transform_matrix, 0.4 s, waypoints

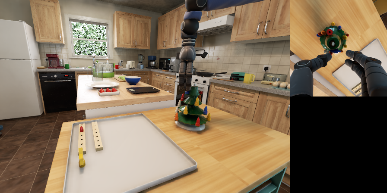R 696 -318 206, -8 7 -99, -46 88 10, 41, tips 0 -32 176, 15 31 178, -15 30 178. Base. Camera 370 261 318, 69 -67 -26, -69 -72 3
matrix: -0.882 -0.464 -0.076 0.696 -0.469 0.880 0.072 -0.318 0.034 0.099 -0.994 0.206; gripper: 0.041; thumb: 0.000 -0.032 0.176; index: 0.015 0.031 0.178; middle: -0.015 0.030 0.178
base: 0.000 0.000 0.000

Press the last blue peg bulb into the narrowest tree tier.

matrix: -0.916 -0.397 -0.053 0.698 -0.400 0.915 0.061 -0.316 0.024 0.077 -0.997 0.202; gripper: 0.046; thumb: 0.000 -0.034 0.176; index: 0.015 0.033 0.178; middle: -0.015 0.033 0.178
